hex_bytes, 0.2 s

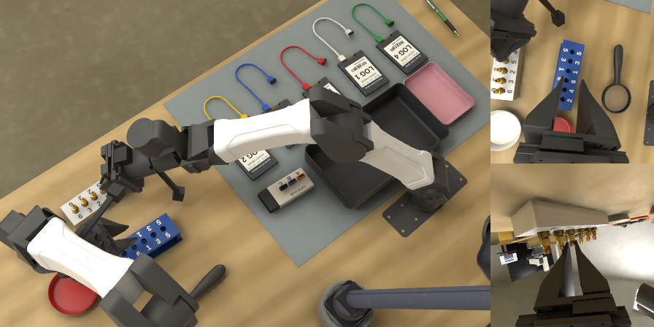R -188 1337 589, -86 50 -8, 8 -1 -100, 9. L -130 1264 462, 47 82 33, 62 -3 -79, 26. Camera 1384, 6 90 43, 100 -6 0

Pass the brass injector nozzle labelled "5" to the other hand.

7FC8068017FA7F8800FB0800800800800800800A76
